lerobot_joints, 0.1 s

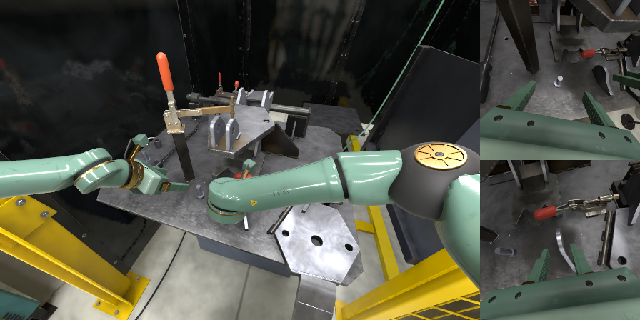R joints 103 -12 -115 89 -153 88 85, 501 118 115, 62 4 -78, 7 -100 1, 40. L joints 114 89 -124 132 -144 44 31, 470 328 162, 65 -24 -72, -35 -94 0, 91. Torso joints 272. Base. Head 17 41. Camera 174 25 565, 72 22 -66, 30 -95 0
{"right_j1.pos": 102.9, "right_j2.pos": -11.9, "right_j3.pos": -115.4, "right_j4.pos": 88.8, "right_j5.pos": -152.6, "right_j6.pos": 87.5, "right_j7.pos": 84.9, "right_grip.pos": 36, "left_j1.pos": 114.2, "left_j2.pos": 88.7, "left_j3.pos": -123.8, "left_j4.pos": 132.1, "left_j5.pos": -143.7, "left_j6.pos": 43.6, "left_j7.pos": 30.6, "left_grip.pos": 82, "t1.pos": 271.9, "forward.pos": 0.0, "left.pos": 0.0, "turn_left.pos": 0.0, "pan.pos": 17.3, "tilt.pos": 41.2}

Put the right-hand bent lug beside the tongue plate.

{"right_j1.pos": 102.3, "right_j2.pos": -12.1, "right_j3.pos": -115.5, "right_j4.pos": 87.7, "right_j5.pos": -152.7, "right_j6.pos": 87.1, "right_j7.pos": 84.7, "right_grip.pos": 36, "left_j1.pos": 114.2, "left_j2.pos": 88.6, "left_j3.pos": -123.8, "left_j4.pos": 132.1, "left_j5.pos": -143.8, "left_j6.pos": 43.6, "left_j7.pos": 30.6, "left_grip.pos": 82, "t1.pos": 271.9, "forward.pos": 0.0, "left.pos": 0.0, "turn_left.pos": 0.0, "pan.pos": 17.1, "tilt.pos": 41.3}
